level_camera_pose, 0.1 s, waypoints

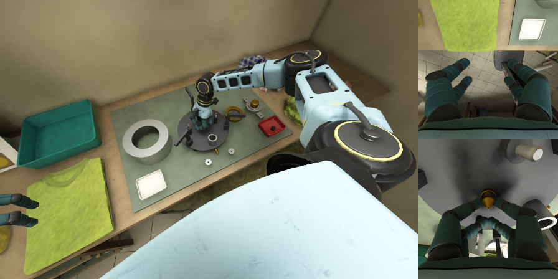R -42 590 427, -16 97 -17, 72 0 -70, 15, tips 18 -15 131, 19 17 131, -19 5 127, -19 -6 127. L -407 351 12, 2 100 1, 89 -3 46, 62, tips 19 39 131, 19 -39 131, -19 -39 131, -19 39 131. Base. Head -34 59. Camera 664, 0 86 51, 100 0 0
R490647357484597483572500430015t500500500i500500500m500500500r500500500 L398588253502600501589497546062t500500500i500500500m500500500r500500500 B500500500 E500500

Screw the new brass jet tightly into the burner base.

R489647360478597501496500400001t500511495i500479491m500492496r500509496 E501497
